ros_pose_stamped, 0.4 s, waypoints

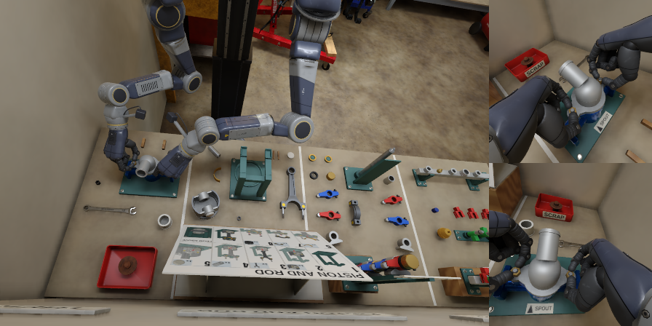R 401 -302 946, 12 34 -93, 94 -33 0, 1, tips 14 35 106, 19 58 109, 7 45 63, -10 42 56, -22 41 51. L 401 -210 946, -22 -40 -89, -87 49 0, 2, tips 20 -34 107, 18 -58 109, 7 -44 63, -10 -41 57, -22 -42 51. Base. Camera 783 -20 1765, -46 10 -88, -3 99 13
right_pose: {position: {x: 0.4013, y: -0.3025, z: 0.9459}, orientation: {x: -0.802, y: -0.569, z: -0.150, w: 0.105}}
right_gripper: {position: 0.0014}
right_thumb: {thumb_x: 0.0140, thumb_y: 0.0347, thumb_z: 0.1061}
right_index: {index_x: 0.0188, index_y: 0.0575, index_z: 0.1094}
right_middle: {middle_x: 0.0068, middle_y: 0.0447, middle_z: 0.0627}
right_ring: {ring_x: -0.0102, ring_y: 0.0416, ring_z: 0.0564}
right_little: {little_x: -0.0217, little_y: 0.0414, little_z: 0.0512}
left_pose: {position: {x: 0.4015, y: -0.2102, z: 0.9456}, orientation: {x: 0.489, y: -0.840, z: 0.118, w: 0.200}}
left_gripper: {position: 0.0023}
left_thumb: {thumb_x: 0.0205, thumb_y: -0.0336, thumb_z: 0.1074}
left_index: {index_x: 0.0182, index_y: -0.0576, index_z: 0.1089}
left_middle: {middle_x: 0.0067, middle_y: -0.0442, middle_z: 0.0627}
left_ring: {ring_x: -0.0100, ring_y: -0.0413, ring_z: 0.0566}
left_little: {little_x: -0.0217, little_y: -0.0416, little_z: 0.0514}
base: {forward: 0.0000, left: 0.0000, turn_left: 0.000}

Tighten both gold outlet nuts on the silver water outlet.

right_pose: {position: {x: 0.4020, y: -0.3040, z: 0.9444}, orientation: {x: -0.813, y: -0.553, z: -0.151, w: 0.102}}
right_gripper: {position: 0.0000}
right_thumb: {thumb_x: 0.0195, thumb_y: 0.0527, thumb_z: 0.0951}
right_index: {index_x: 0.0224, index_y: 0.0386, index_z: 0.0951}
right_middle: {middle_x: 0.0067, middle_y: 0.0448, middle_z: 0.0625}
right_ring: {ring_x: -0.0101, ring_y: 0.0436, ring_z: 0.0554}
right_little: {little_x: -0.0211, little_y: 0.0406, little_z: 0.0516}
left_pose: {position: {x: 0.3985, y: -0.2113, z: 0.9450}, orientation: {x: 0.474, y: -0.849, z: 0.114, w: 0.203}}
left_gripper: {position: 0.0000}
left_thumb: {thumb_x: 0.0199, thumb_y: -0.0521, thumb_z: 0.0944}
left_index: {index_x: 0.0224, index_y: -0.0386, index_z: 0.0954}
left_middle: {middle_x: 0.0067, middle_y: -0.0446, middle_z: 0.0625}
left_ring: {ring_x: -0.0100, ring_y: -0.0435, ring_z: 0.0555}
left_little: {little_x: -0.0213, little_y: -0.0415, little_z: 0.0514}
base: {forward: 0.0000, left: 0.0002, turn_left: 0.000}
